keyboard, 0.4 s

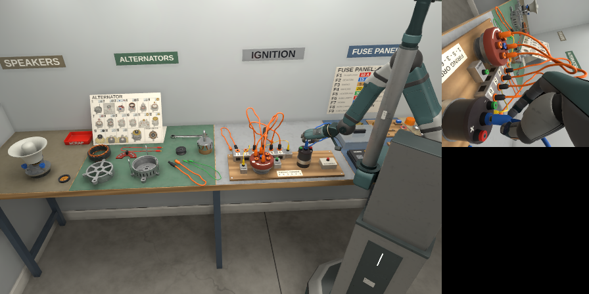R 420 871 1253, -2 81 59, -98 -12 14, 4, tips 15 32 125, 16 59 126, 6 44 74. Base. Camera 1895, -1 58 81, 100 2 0

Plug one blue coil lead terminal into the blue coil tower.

> x4 thumb 6 44 -25 index 9 -36 -27 middle 0 0 -3
